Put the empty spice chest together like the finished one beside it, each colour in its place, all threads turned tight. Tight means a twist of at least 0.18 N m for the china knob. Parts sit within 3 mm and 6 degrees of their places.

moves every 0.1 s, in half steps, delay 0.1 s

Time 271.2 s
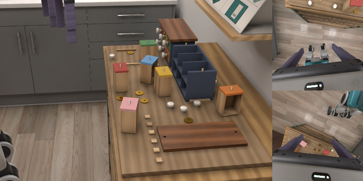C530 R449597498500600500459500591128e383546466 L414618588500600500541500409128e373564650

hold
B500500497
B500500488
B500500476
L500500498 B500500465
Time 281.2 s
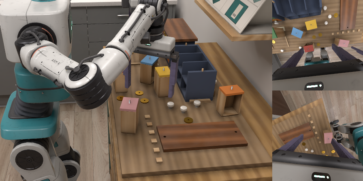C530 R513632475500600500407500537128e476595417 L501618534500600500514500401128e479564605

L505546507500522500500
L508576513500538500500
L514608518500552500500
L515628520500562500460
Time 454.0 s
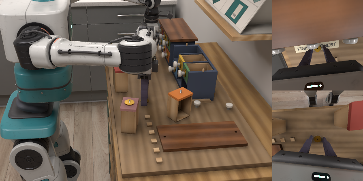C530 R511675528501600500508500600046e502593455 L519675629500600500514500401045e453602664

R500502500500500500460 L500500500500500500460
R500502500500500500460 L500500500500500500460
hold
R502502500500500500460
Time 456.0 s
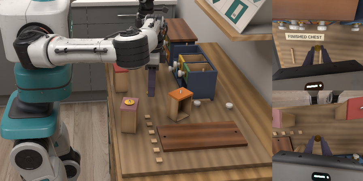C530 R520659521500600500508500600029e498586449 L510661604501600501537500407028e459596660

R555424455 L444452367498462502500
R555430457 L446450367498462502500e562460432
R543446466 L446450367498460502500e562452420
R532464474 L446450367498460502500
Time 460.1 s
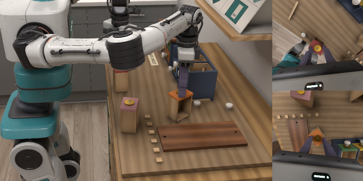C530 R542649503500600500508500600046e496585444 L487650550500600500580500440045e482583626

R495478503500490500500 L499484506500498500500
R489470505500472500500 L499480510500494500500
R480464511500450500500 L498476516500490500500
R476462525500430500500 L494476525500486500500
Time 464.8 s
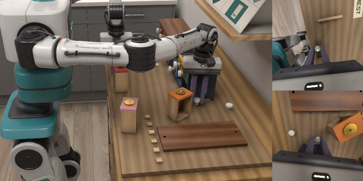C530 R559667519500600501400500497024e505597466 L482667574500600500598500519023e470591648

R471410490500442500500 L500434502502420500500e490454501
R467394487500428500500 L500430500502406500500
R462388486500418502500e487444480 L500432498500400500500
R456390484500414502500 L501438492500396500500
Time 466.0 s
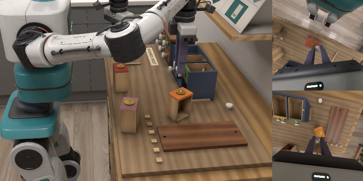C530 R539634504500600500527501404024e496583445 L486640555500600501425499566023e472562627

R513550494500464500500 L508508471498450500500
R508532497500480500500 L504508484498474498500
R504516499 L501506494500490498500
R502504500500498498500 L500502500500496500500
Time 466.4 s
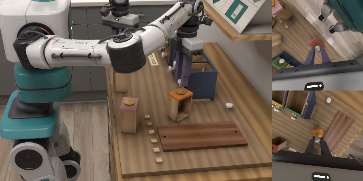C530 R541642503499600500543501410024e496587444 L487642551500600500411500546023e473560623

hold
L500500500
hold
hold
R500504500 L500502500
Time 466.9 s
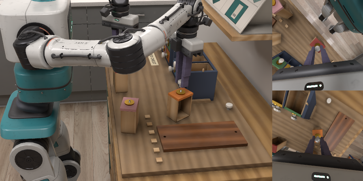C530 R541642503500600500544500410024e496587444 L487642551500600500411500545023e473560623

R500506500 L500506502
R500512498 L500512502
R502514498 L500516500
R502516500 L500516500
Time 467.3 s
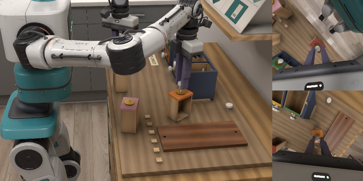C530 R541644503500600500544500410024e496588443 L487644551500600500411500545023e474561623

R500516502 L500516500
R498512502 L500514500
R500508500 L500516502
R502506498
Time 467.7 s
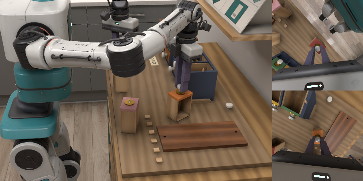C530 R541646503500600500544500410024e497589443 L487645551501600500411501545023e474561623

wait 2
L500510502
L500504502
L500496500
L500486500
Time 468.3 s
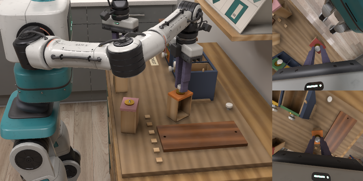C530 R541646503500600500543501410024e497589443 L487645551500600500411500545023e474562623

L500482500
L500486500
L500492500
hold
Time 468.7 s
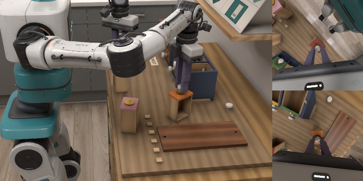C530 R541646503500600500544500410024e497589443 L487642551500600500411500545023e473560623

hold
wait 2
L502504500
L502506500
L502512498
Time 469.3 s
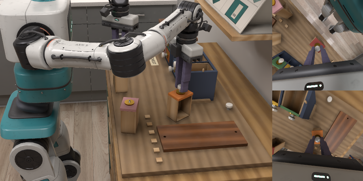C530 R541646503500600500544500410024e497589443 L487642551500600500411500545023e473561623

L502516498
L500516500
L500516500
L500512500
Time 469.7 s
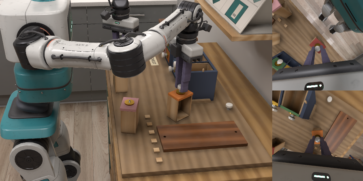C530 R541646503500600500544500410024e497589443 L488645551500600500411500545023e474562623

L500510500
L500506500
hold
hold
R500506500500524500500 L500506500502526500500
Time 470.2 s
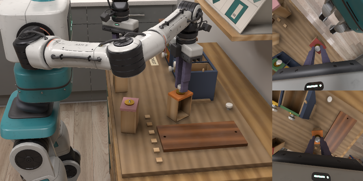C530 R541646503500600500544500410024e497589443 L488646551501600500411501545023e474562623

R500506500500550500500e500496500 L500508500502550500500
R500508500500560500500 L500510500500558502500
R500510500500560502500 L500510500500560502500
R500510498500560502500 L500510500502560502500
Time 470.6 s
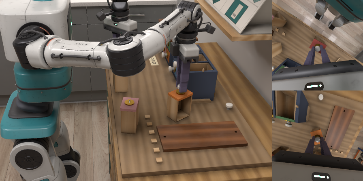C530 R541647503500600500510500400024e497589444 L488646551501600499432501573023e476565624

R500510498500560500500e498498498 L502510500502560500500
R500510498500560500500e498492500 L502510502502560500500
R500510500500560502500 L500510502502560502500
R500510500500558502500 L502510502502560502500
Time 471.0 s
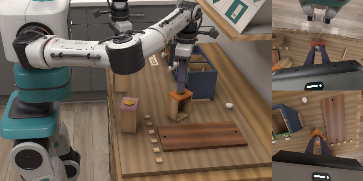C530 R541647503500600500466500406024e496587444 L488646551501600499470501596023e478569625

R500510498500558500500 L502510502502560500500
R500510498500560500500 L502510502502560500500
R500510500500560500500 L502510502502560500500
R500510500500560502500 L502510502502560500500e506512499
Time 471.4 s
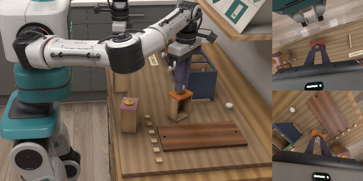C530 R541647503500600500429500430024e496587444 L487646551500600499515501599023e479573625

R500510500500560500500 L502510502502560498500e504508499
R500510500500560500500 L504510503502560498500
R502510498502560500500e498494498 L504510503502560500500
R502510498502560502500 L504510503502560500500
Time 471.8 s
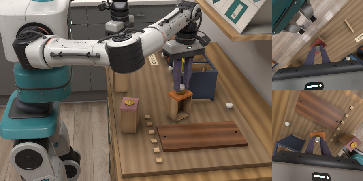C530 R541647503500600500405500468024e496586444 L487646550500600499556501583023e480575625

R500510500500560500500 L504510503502560498500
R500510500500560500500 L504510503502560498500
R502510498500560500500 L504510503500560498500
R502510500500560502500 L504510503500558498500
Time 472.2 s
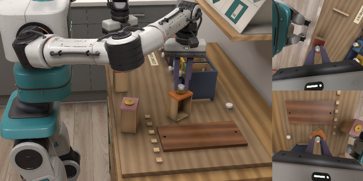C530 R541647503500600500401500512024e496586443 L487646550500600500587500550023e481578626

R502510500500560500500e498494500 L504510503500558498500
R500508498500560500500e498492500 L506510503502560498500
R502508498500560500500e498498498 L506510503502560498500
R502508498500560500500e500496500 L506510501500560498500
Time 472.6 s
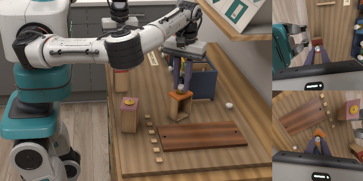C530 R541647503500600500416500554024e496584443 L487646551500600500600500508023e482581625

R502508500500560500500e500494502 L504510501500560498500
R502508500500560500500 L506510501500560498500
R502508498500560502500 L506510501500560500500
R502508498500560502500 L506510501500560500500
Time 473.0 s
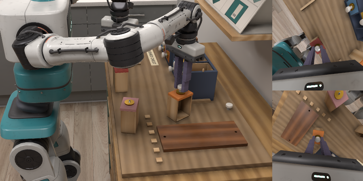C530 R541647503500600500448500585024e495583444 L487646551500600500593501464023e483584625

R502508500500560500500 L504510501498560498500
R500508498500560500500 L504510501498560498500
R502508498500560502500e498492502 L506510499500560500500e504510501
R502508498500560502500 L504510499500560500500e502508500
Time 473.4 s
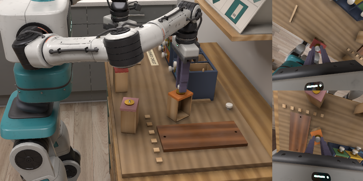C530 R541647503500600500490500599024e495582444 L487646551500600500568500427023e483586625

R500508498500560500500 L504510499498560500500
R500508498500560500500 L504510499498560500500
R502508498500560502500 L504510499498558500500
R502508498500560502500 L504510499498558500500
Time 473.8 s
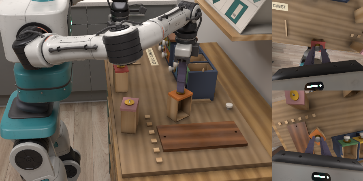C530 R541647503500600500534500594024e495581444 L487646551500600501530501405023e484588625

R502508498500560500500e500494502 L504510499498560500500
R500508498500560500500e498490502 L502510498498560500500
R500508498500560502500e498492502 L502510498498560500500
R502508498500558502500 L502508498500560500500
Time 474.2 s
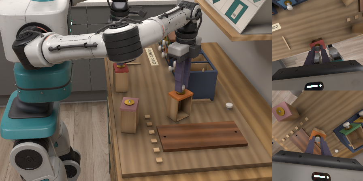C530 R541647503500600500572500570024e494579444 L487646551500600501486501401023e484590625

R500506498500558500500 L502508498500560502500
R500504498500560500500 L502506498498560502500
R502502498500556502511 L502504498498556502511
R500502500500536502500 L502504498500536500500
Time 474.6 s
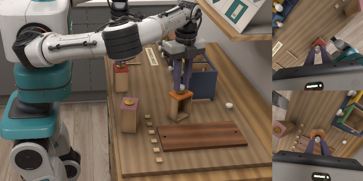C530 R541647503500600500594500533024e494579444 L487646551500600500444500417023e484592625

hold
hold
hold
hold
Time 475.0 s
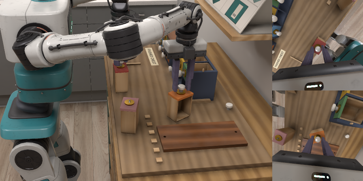C530 R541647503500600500597500523035e494579444 L488647551500600501436501423034e485592624

hold
hold
R502500500500452500500e500500500 L500500500500452500500e497486504
R502498500500402500500 L500498500500402500500
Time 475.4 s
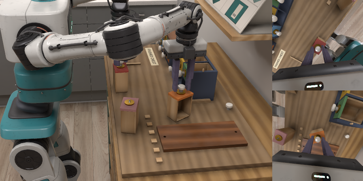C530 R541647503500600500593500537035e494579445 L488647551500600500448500415034e484591625

R500498500500386500500 L500498500500386500500
R500498498500384500500e501508496 L500500498498384500500
R500500500500384500500 L500500500500384500500
R500500500500384500500 L500500502500384500500
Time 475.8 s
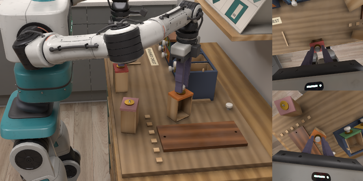C530 R541646503500600500531500595035e495581444 L488646551500600500532500405034e484587625

R500502500500384500500e502512498 L500500500500384500500
R500500500500384500500 L500500500500386500500e493476503
R500500500500384500500 L500500498500386500500
R500500498500384500500e500506498 L500500500500384500500
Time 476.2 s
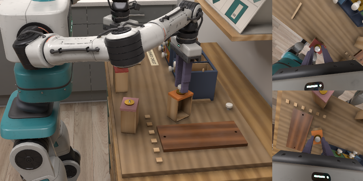C530 R541646503500600500446500584035e496583444 L488646551500600501593500464034e482582625

R500502498500384500500 L500500500500384500500
R500500500500384500500 L500500500500384498500
R500500502500384500500e502508500 L500500500500384498500e490472501
R500500500500386500500 L500502500498386500500
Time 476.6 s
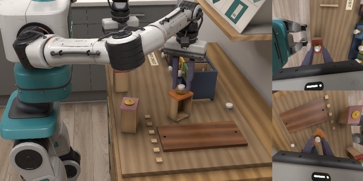C530 R541646503500600500401500512035e496585444 L488646551500600501587500550034e481577625

R500500500500386500500 L500500500498386500500
R500500500500384500500e500506498 L500500500500384500500
R500500500500384500500 L500500500500384500500
R500500500502384500500e500504498 L500500500500386500500e487466494
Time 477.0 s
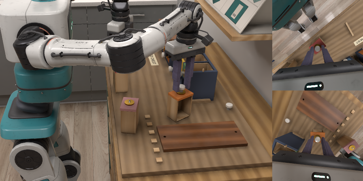C530 R541646503500600500427499431035e496587444 L488646551500600500517500598034e479572625

R500502500502384500500 L500500500500386500500
R500500500500384498500 L500500500500384500500
R500500500500384498500e500506498 L500500500500384500500
R500500500500392500465 L500500500500392500465
